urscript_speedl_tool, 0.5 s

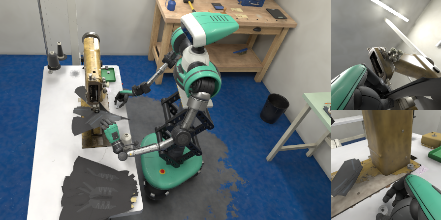R -100 1340 1327, -39 76 -53, -80 1 60, 12, tips 15 28 124, 15 66 125, 6 44 74, -9 41 66, -21 39 60. L -137 1177 1030, -60 16 78, 10 99 -13, 0, tips 15 -37 126, 22 -52 126, 3 -50 126, -12 -47 122, -27 -49 110. Base. Camera 1367, 12 71 70, 99 -16 0

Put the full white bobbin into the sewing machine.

speedl(in_tool([-0.008, 0.001, 0.010, 0.00, 0.00, 0.00]), a=5) # right
rq_move(222) # right
set_thumb([0.000, 0.000, 0.000]) # right
set_index([0.000, 0.000, 0.000]) # right
set_middle([0.000, 0.000, 0.000]) # right
set_ring([0.000, 0.000, 0.000]) # right
set_little([0.000, 0.000, 0.000]) # right
speedl(in_tool([0.000, 0.000, 0.000, 0.00, 0.00, 0.00]), a=5) # left
rq_move(255) # left
set_thumb([0.000, 0.000, 0.000]) # left
set_index([0.000, 0.000, 0.000]) # left
set_middle([0.000, 0.000, 0.000]) # left
set_ring([0.000, 0.000, 0.000]) # left
set_little([0.000, 0.000, 0.000]) # left
set_base([0.000, 0.000, 0.000])
